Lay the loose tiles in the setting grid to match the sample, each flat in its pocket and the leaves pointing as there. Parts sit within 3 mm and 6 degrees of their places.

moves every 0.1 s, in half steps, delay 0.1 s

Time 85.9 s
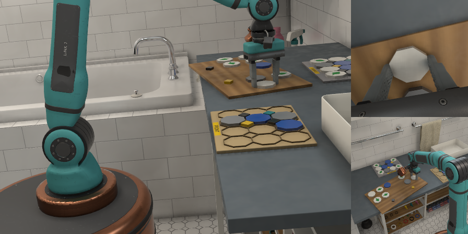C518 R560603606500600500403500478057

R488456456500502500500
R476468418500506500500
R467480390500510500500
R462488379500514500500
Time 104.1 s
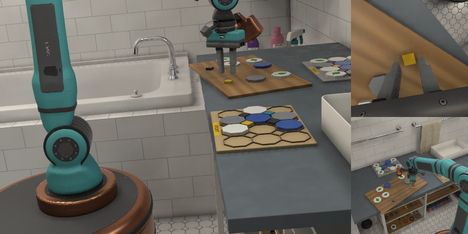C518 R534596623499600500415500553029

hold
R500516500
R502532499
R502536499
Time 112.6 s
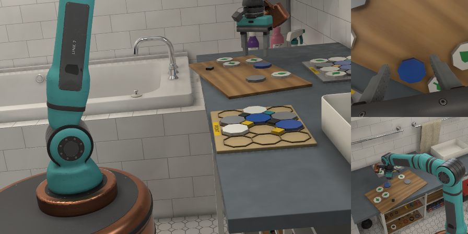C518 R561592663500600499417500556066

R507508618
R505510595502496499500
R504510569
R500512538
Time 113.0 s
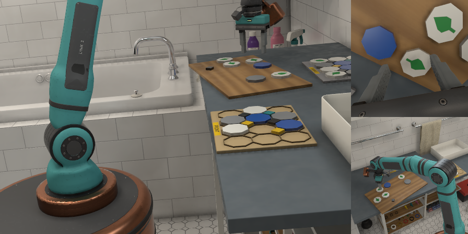C518 R563594685500600499416500554066

R500510519
R500506504
hold
R499498498500498500500
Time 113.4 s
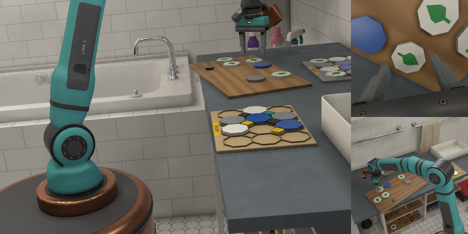C518 R563596687500600500416500554066

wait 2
R499498498
hold
R501498497
R500498496
hold
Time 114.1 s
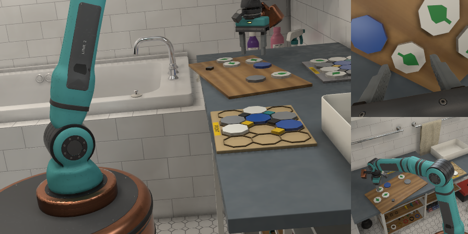C518 R563596687500600500415500553066

hold
hold
R499514498
R500530500
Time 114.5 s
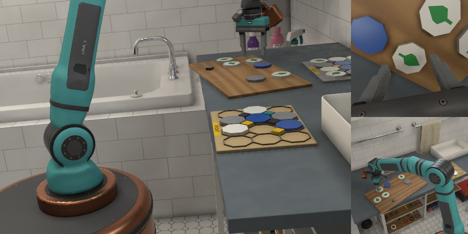C518 R563597687500600500415500553066

R500536500
R499530498
R497516499
hold
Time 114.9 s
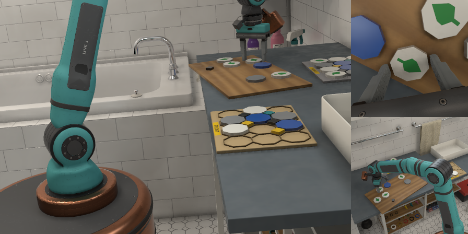C518 R563603687500600500415500553066

hold
R499498498500500500460
R499498498500500500460
R499498498500500500460
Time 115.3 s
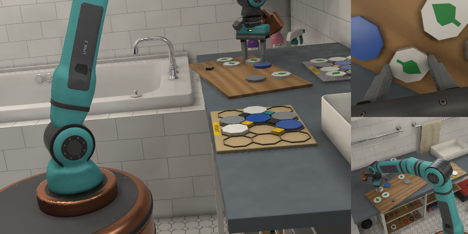C518 R563603687500600500415500553057

R499498498500500500490
R499498498500500500490
R499498498500500500490
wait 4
R500480496
R500462488
R498456454
R495466416502496499500
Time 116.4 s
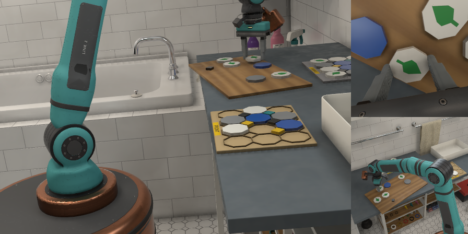C518 R563599686500600500415500553057

R495478386502494499500
R496484376500490500500
R496488374498490501500
R497490372498490501500
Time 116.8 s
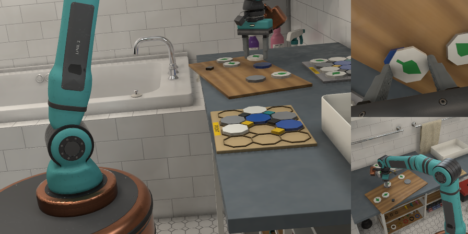C518 R563596666500600501413500549057

R495492372498490501500
R495492373499488498500
R495494374499488498500
R495494373498490501500
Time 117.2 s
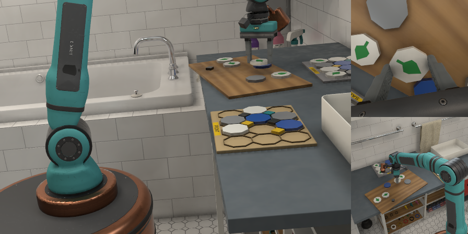C518 R562594640500600501409500542057

R496494371498490501500
R497496372498490501500
R497496373497488499500
R495496374497488499500
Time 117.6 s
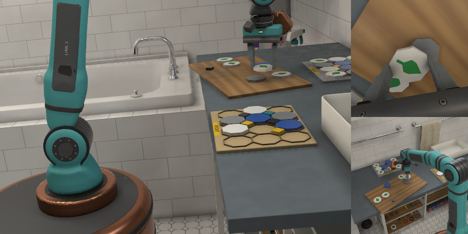C518 R562594617500600501407499536057

R496496375498490501500
R496496374500490500500
R495498372500490500500
R495498373497488499500
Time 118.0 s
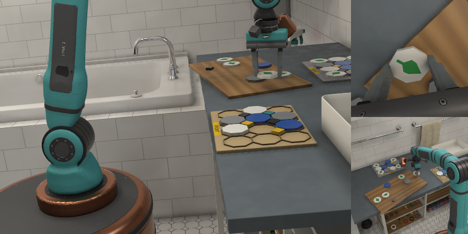C518 R561594594500600501405500530057

R495498373498488501500
R496498374498490501500
R496498374498490501500
R496498375498490501500
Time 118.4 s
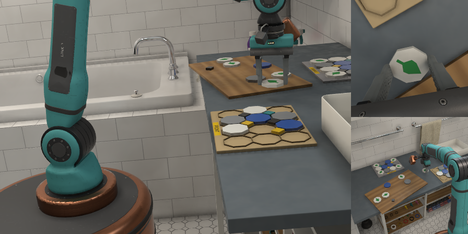C518 R560594571500600501403500523057

R496498373498490500500
R496500374498490500500
R496502374498488498500
R496500374498488498500
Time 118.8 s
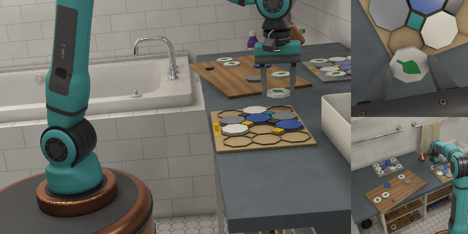C518 R560594551499600501402499517057

R496502373498490500500
R495502373498490500500
R495504376498490500500
R495504376498490500500
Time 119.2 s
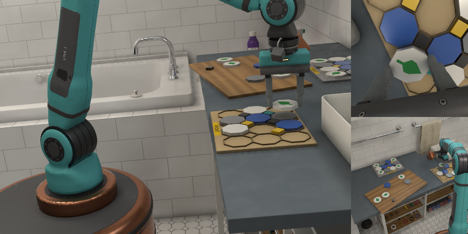C518 R559595525500600501400500510057

R496506384498490500500
R497508396500490500500
R497508420500490500500
R497508444
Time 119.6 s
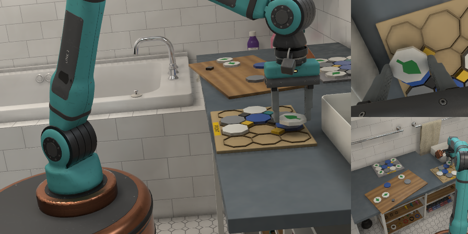C518 R559597505500600501400500503057

R497508468498496500500
R498508486
hold
hold
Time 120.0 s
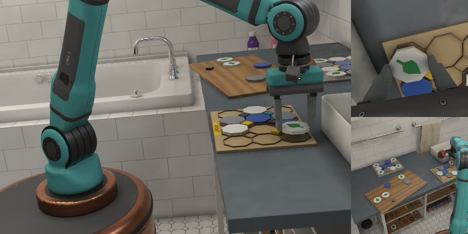C518 R559599501500600500400500501057

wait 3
R498496504
hold
R498496504
hold
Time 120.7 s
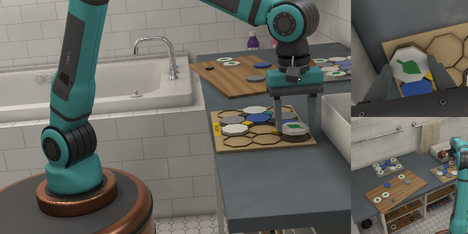C518 R559599501500600500400500501057

hold
R498504502
R498514500
R498516500
R498512500
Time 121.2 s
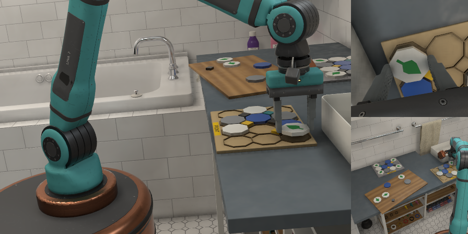C518 R559601501499600500400499501057

R498506502
R498502502500500500514
hold
hold
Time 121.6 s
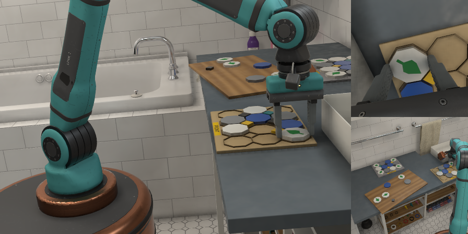C518 R559603501499600500400499501071

hold
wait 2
R498478504
R498462512
R497452546500502498500
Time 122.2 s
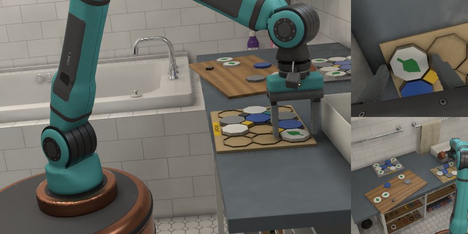C518 R559600502499600500400499501071

R495456582500506498500
R494464614500512500500
R496472626500514500497
R494482630500516500500
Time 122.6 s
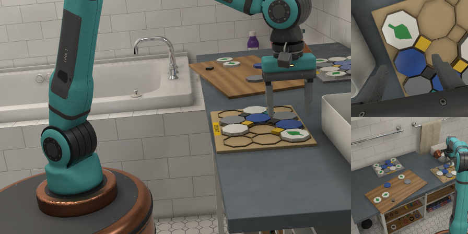C518 R558594516500600500400500506071

R495484631500516500500
R494488631502518500500
R494490632502518500497
R494492632502516500500
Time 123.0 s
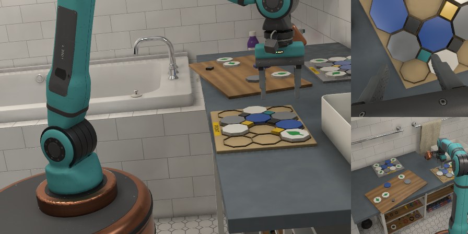C518 R558592543499600500402500518065

R494492633502516500500
R495494632502516500500
R496494632502518500500
R496496632501516498500
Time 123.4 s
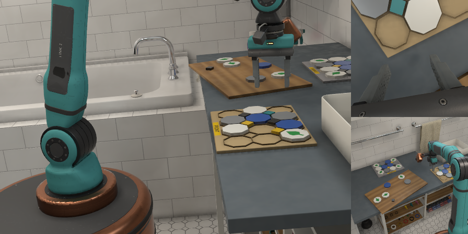C518 R557591567499600500404499529065

R496496633501516498500
R495500632500516500500
R496500633500518500500
R495502633502518499500
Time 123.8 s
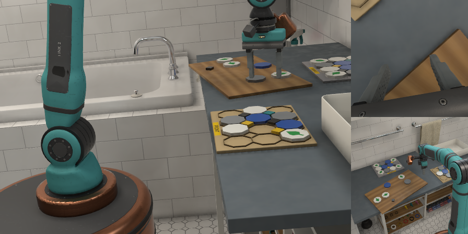C518 R557591591500600499408500539065

R494504632502516499500
R494506628502516499500
R496510622502516499500
R496512598502514499500
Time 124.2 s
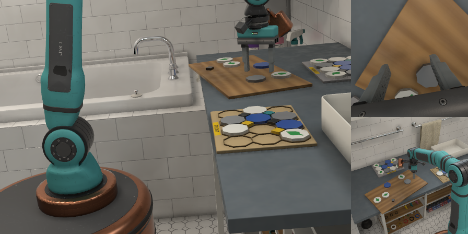C518 R556593614500600499412500548065

R497512570502510499500
R497512539502506499500
R499510517
R500506507
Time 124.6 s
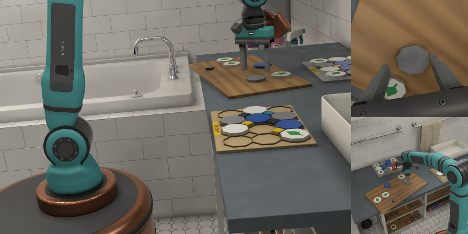C518 R556595623500600500415500553065

R499502503
hold
hold
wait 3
R499498498
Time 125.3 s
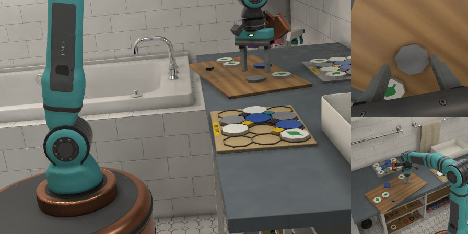C518 R556596624500600500415500552065

hold
hold
hold
R497506507500502500500
R496514512
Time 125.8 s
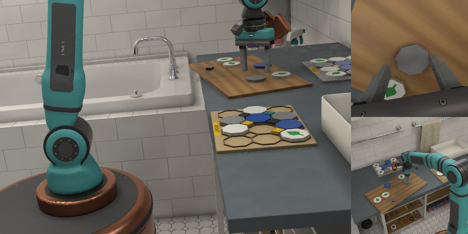C518 R556596624500600500415500553065

R496522512500502500500
R497522507
R498524501
R497522499
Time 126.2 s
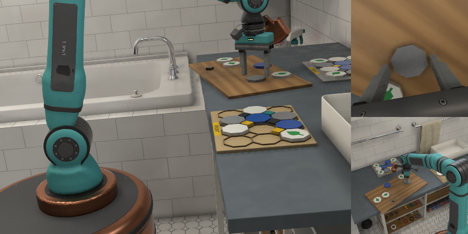C518 R556600625500600500415500553065

R497514499
hold
hold
R498498501500500500460
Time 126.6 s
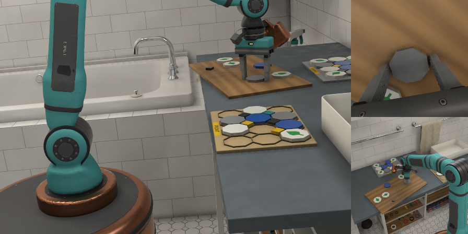C518 R555603625500600500416500554065

R498498501500500500460
R500498500500500500460
R500498500500500500490
R500498500500500500490
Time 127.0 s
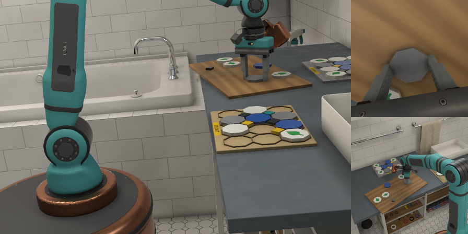C518 R556603625500600500416500553057

R498498501500500500490
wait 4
R497478499
R496462490
R495456458500502500500
